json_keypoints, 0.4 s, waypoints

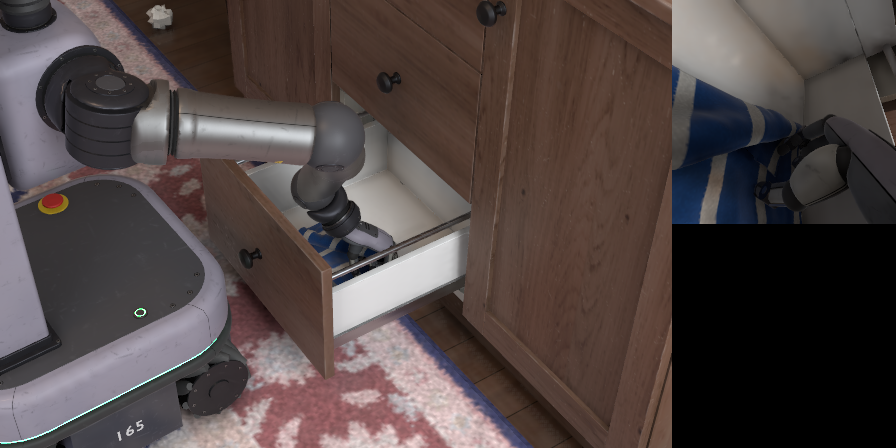R 465 -170 118, -11 -13 -99, 84 -54 -2, 22, tips 12 15 105, 13 64 105, 5 37 62, -9 33 55. Camera -325 -1224 1402, 42 62 -66, 82 -58 -2
{"arm": {"points": [478.0, -154.1, 236.1, 446.7, -158.3, 118.4, 482.3, -181.4, 117.4], "thumb": [12.3, 15.1, 104.7], "index": [12.8, 63.6, 105.0], "middle": [5.5, 36.7, 61.9], "ring": [-8.7, 33.5, 55.1]}}

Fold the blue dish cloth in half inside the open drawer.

{"arm": {"points": [480.5, -155.2, 234.0, 457.8, -165.2, 115.6, 483.7, -182.0, 116.1], "thumb": [13.0, 23.9, 104.8], "index": [12.7, 55.1, 105.7], "middle": [5.5, 36.7, 62.0], "ring": [-8.8, 33.5, 54.4]}}
